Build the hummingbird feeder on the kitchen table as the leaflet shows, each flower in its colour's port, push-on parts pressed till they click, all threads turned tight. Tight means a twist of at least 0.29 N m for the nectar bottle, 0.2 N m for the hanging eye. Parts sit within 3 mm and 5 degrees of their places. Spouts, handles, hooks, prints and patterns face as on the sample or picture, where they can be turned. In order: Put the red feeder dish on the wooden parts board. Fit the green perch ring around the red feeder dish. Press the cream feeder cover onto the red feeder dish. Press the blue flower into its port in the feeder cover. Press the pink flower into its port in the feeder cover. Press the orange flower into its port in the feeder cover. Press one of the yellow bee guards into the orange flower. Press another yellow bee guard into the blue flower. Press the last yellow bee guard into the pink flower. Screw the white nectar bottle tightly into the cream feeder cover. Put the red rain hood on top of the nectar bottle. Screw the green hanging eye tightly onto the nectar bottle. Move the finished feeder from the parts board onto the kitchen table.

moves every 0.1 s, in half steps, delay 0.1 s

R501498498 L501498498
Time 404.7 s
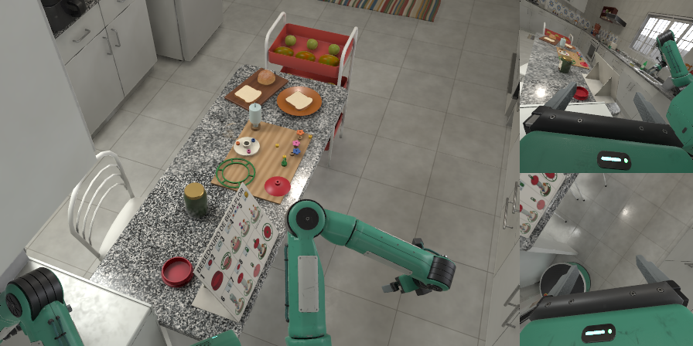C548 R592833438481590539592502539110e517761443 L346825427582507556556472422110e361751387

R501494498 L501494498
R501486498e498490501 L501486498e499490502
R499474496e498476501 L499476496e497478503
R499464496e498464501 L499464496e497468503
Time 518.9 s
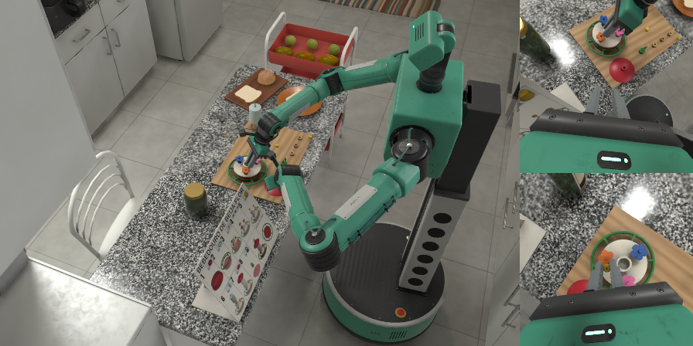C548 R475882600461591484463500593014e566832671 L500857557479582553593500537022e530788439

R481502493
R496504499
R502508501500500500500
R504512501
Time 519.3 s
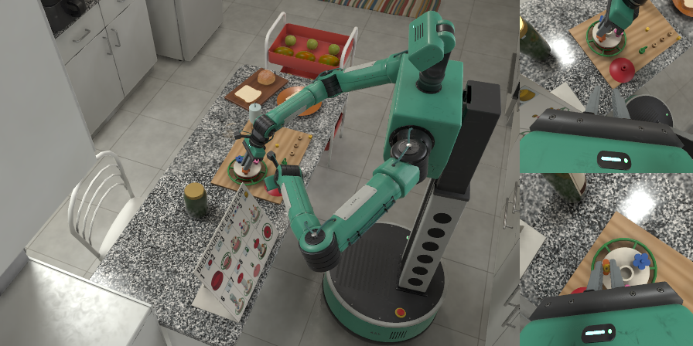C548 R472884599461591485463500593014e565832669 L500857557479582553593500537022e530788439

R502512501
R502510501
R502510501
R503514503
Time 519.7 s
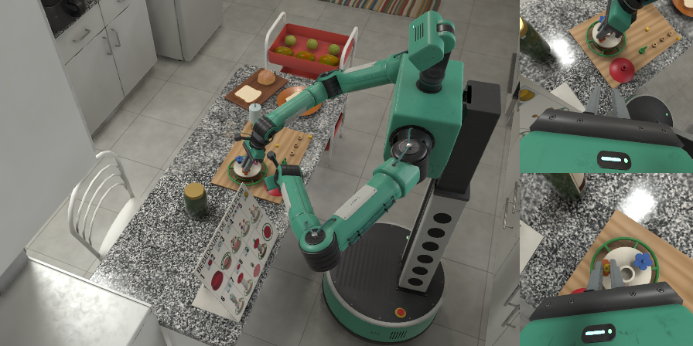C548 R472885599461591484463500593014e565832668 L500857557479582553593500537022e530788439

hold
hold
R503518503501500498490
R503522503
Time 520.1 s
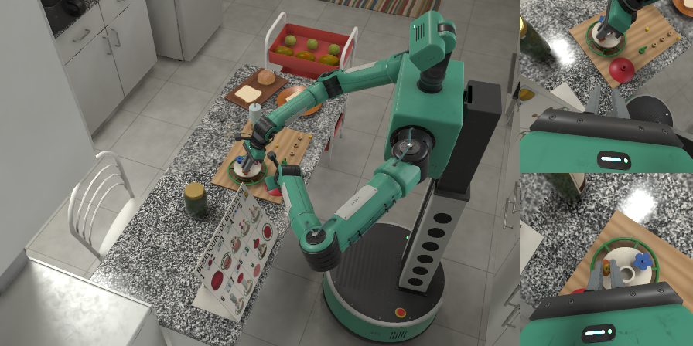C548 R472885599460590484463500593014e565832668 L500857556479582553593500537022e530788439

R503526503
R503530503
R503530503
hold
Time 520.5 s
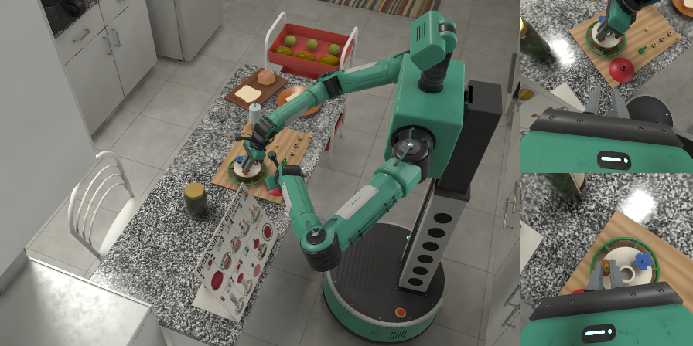C548 R472886599460590484463500593014e565833668 L500857556479582553593500537022e530788439

hold
R503514503
R503500503
R503496503
hold
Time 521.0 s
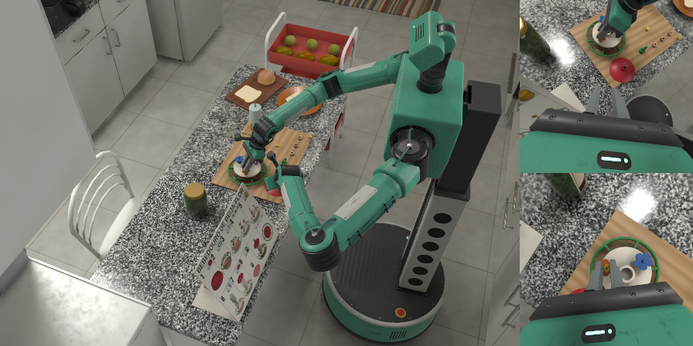C548 R472886599461591484463500593014e565832668 L500857557479582553593500537022e530788439

hold
hold
hold
hold
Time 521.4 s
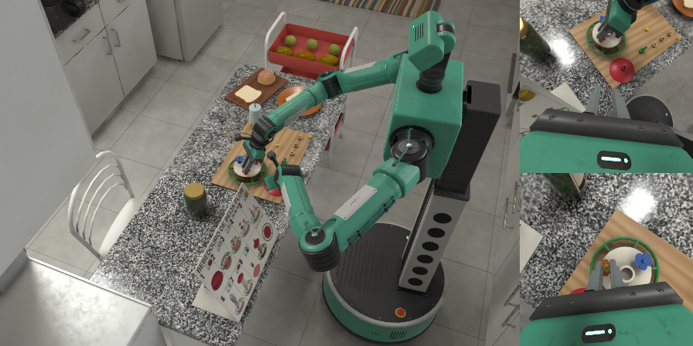C548 R472886599461591484463500593014e565832669 L500857557479582553593500537022e530788439

R502498501500500500512
hold
hold
hold
R503486503
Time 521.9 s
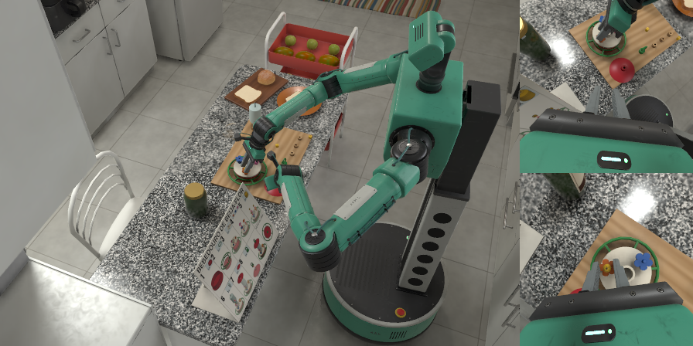C548 R472885599461591484463500593026e565832669 L500857557479582553593500537022e530788439

R505466505
R518464524500504500500
R540480552500512500500
R559498582499516502500
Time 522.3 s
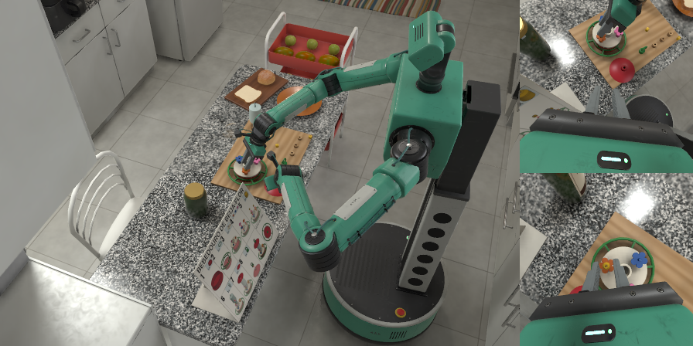C548 R474880602461591485465500594026e567831675 L500857556479582553593500537022e530788439

R570506600499518502500
R575512605500520500500
R577512604500520500500
R576512603500520500500
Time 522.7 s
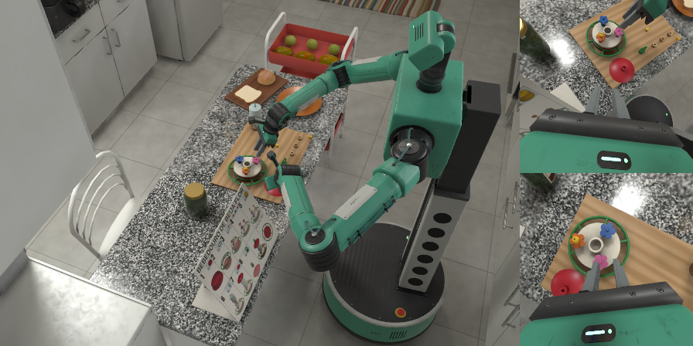C548 R489882623458590491478500598026e584832692 L500857557479582553593500537022e530788439

R575510605500520500500
R568518593500518500500
R554532575500514500500
R535542547500510500500
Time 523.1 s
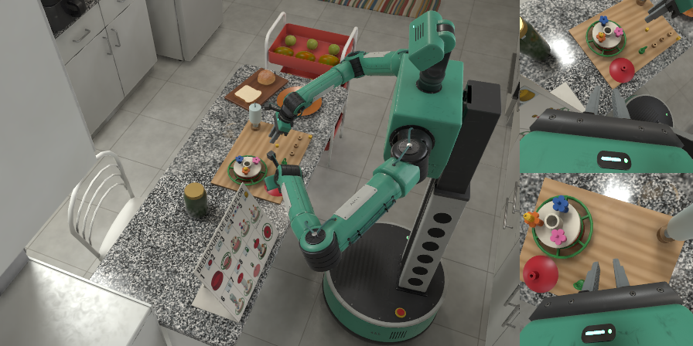C548 R503885644457590497492500600026e602831704 L500857557479582553593500537022e530788439

R516544519e516506502
R503532503
R501514498
hold
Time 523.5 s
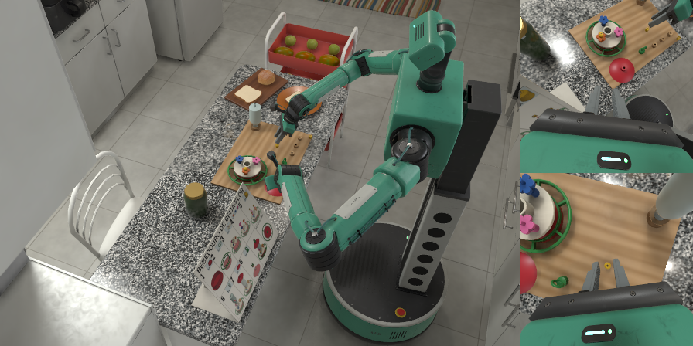C548 R506893648457590498495500600026e605832704 L500857557479582553593500537022e530788439

hold
hold
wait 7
R500514500
R500530500
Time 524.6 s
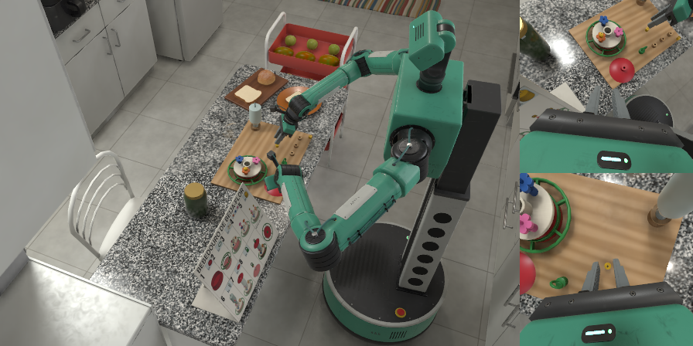C548 R506894648457590498495500600026e605833704 L500857557479582553593500537022e530788439

R502536501
R502530501
R502516501
hold
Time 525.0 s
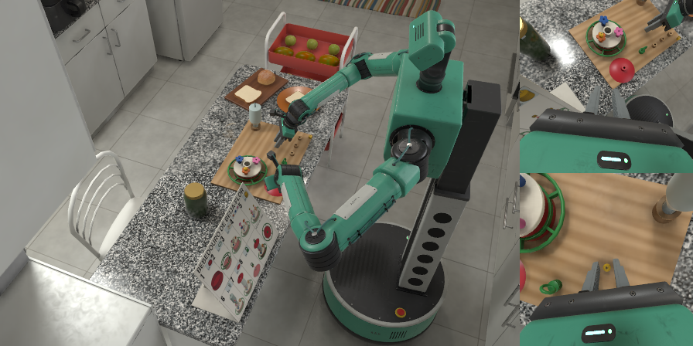C548 R506901648457590498495500600026e605835702 L500857557479582553593500537022e530788439

hold
R502498499500500500485
hold
hold
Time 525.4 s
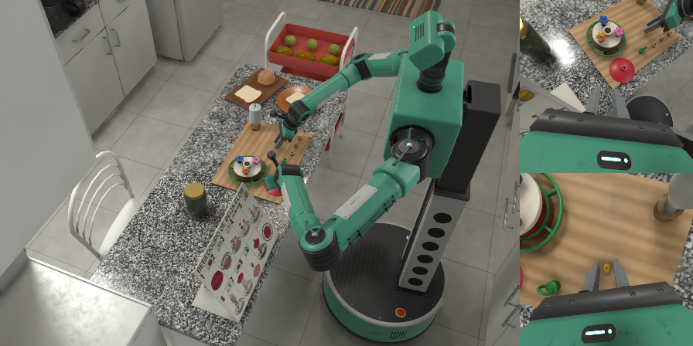C548 R506901648457590498495500600022e605835702 L500857557479582553593500537022e530788439

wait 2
R502498501500500500496
R500496500
R499478498
R492458492500498500500
R469450471500492500500
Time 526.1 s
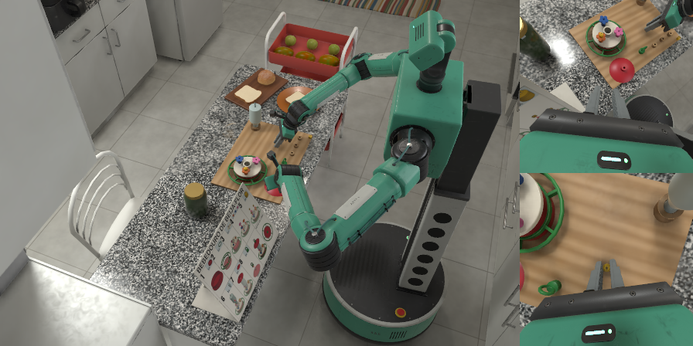C548 R506899648457590498495500600014e605835702 L500857557479582553593500537022e530788439

R444452447500488500500
R425450432500486500500
R417444424500484500500
R416442421500484500500
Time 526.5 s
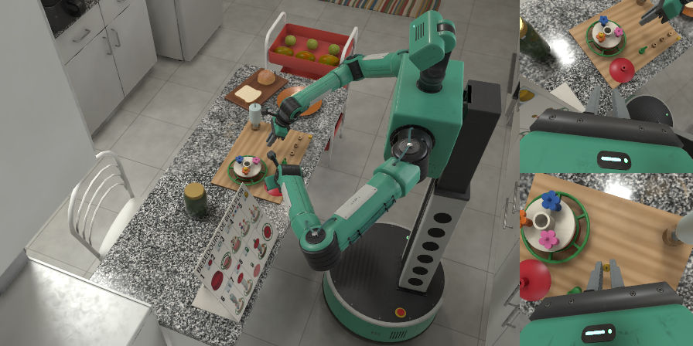C548 R493888636458590494486500599014e588833694 L500857557479582553593500537022e530788439

R420444422499484502500e408476442
R428454431499484502500
R440470444499488502500
R465500468500494500500
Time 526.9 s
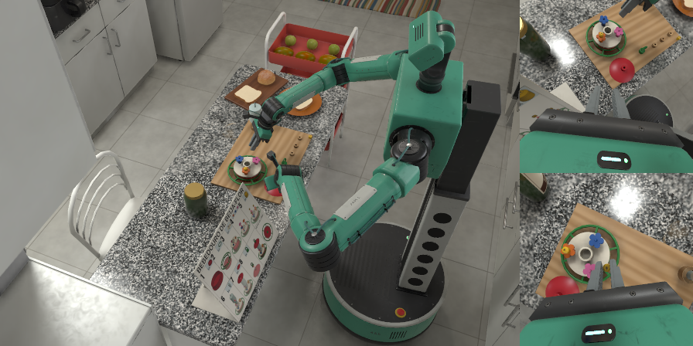C548 R476878620459590489474500597014e571828683 L500857557479582553593500537022e530788439

R489524489
R502524501
hold
hold
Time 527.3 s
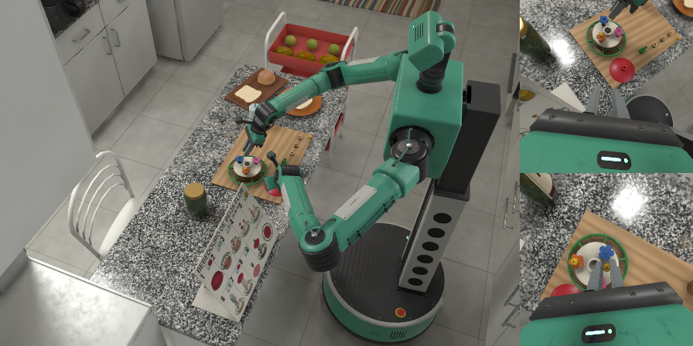C548 R473881617459591489473500596014e570830680 L500857557479582553593500537022e530788439

hold
hold
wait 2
R488500497500498500490
R473502493
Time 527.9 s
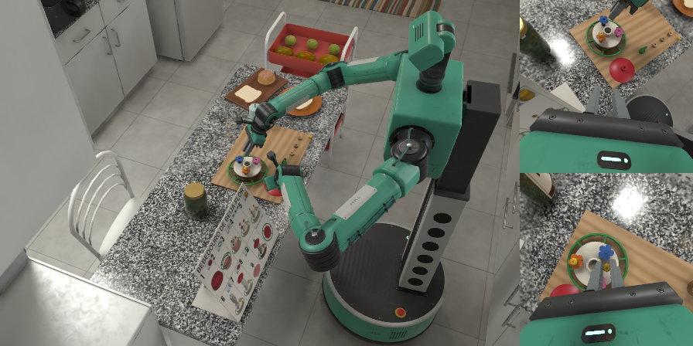C548 R472881617459590488473500596014e570829679 L500857557479582553593500537022e530788439

R465502491
R469504492
R482504497
R496506499
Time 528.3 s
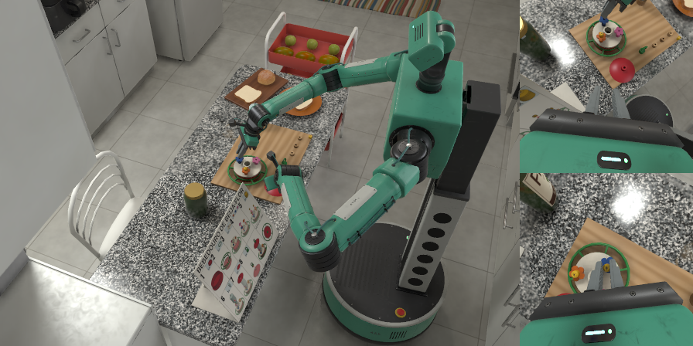C548 R465883615459591488472500596013e566829674 L500857556479582553593500537022e530788439

R501506502
R501508502
R502506501
R502506501
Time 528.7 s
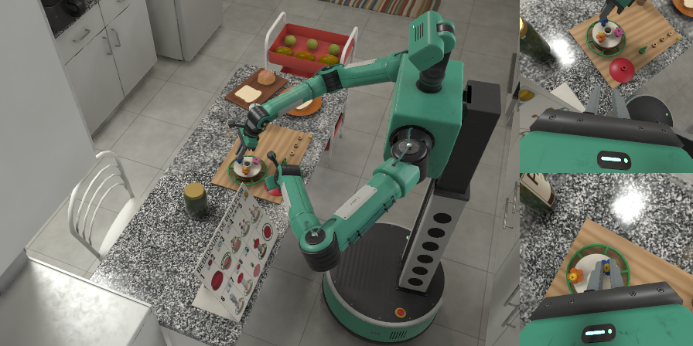C548 R465884616459591488472500596013e566829674 L500857557479582553593500537022e530788439

R504504501
hold
hold
hold
